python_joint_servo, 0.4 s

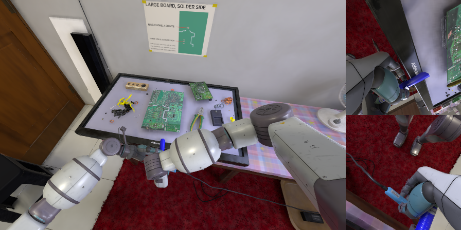R joints 94 18 -117 109 45 -71 -65, 469 42 523, 68 -8 -73, -73 10 -68, 13, tips 20 42 152, 30 74 154, 6 76 154. L joints 32 39 -28 105 84 -63 104, 524 69 612, -3 -100 -1, -4 -1 100, 23, tips 21 -39 153, 30 -85 155, 6 -80 155. Torso joints 372. Base. Head 0 52. Camera 229 0 1315, 62 0 -78, 0 -100 0
right.servo_j([1.635, 0.316, -2.037, 1.907, 0.779, -1.243, -1.139])
right.gripper.move(0.013)
right.move_thumb(0.020, 0.042, 0.152)
right.move_index(0.030, 0.074, 0.154)
right.move_middle(0.006, 0.076, 0.154)
left.servo_j([0.563, 0.675, -0.483, 1.832, 1.459, -1.107, 1.811])
left.gripper.move(0.023)
left.move_thumb(0.021, -0.039, 0.153)
left.move_index(0.030, -0.085, 0.155)
left.move_middle(0.006, -0.080, 0.155)
torso.move(0.372)
base.move(0.000, 0.000, 0.000)
head.move(-0.001, 0.902)

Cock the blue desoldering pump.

right.servo_j([1.643, 0.322, -2.018, 1.876, 0.855, -1.219, -1.186])
right.gripper.move(0.000)
right.move_thumb(0.025, 0.071, 0.141)
right.move_index(0.029, 0.056, 0.146)
right.move_middle(0.006, 0.065, 0.150)
left.servo_j([0.564, 0.669, -0.482, 1.816, 1.479, -1.116, 1.817])
left.gripper.move(0.026)
left.move_thumb(0.021, -0.038, 0.153)
left.move_index(0.030, -0.085, 0.154)
left.move_middle(0.006, -0.082, 0.156)
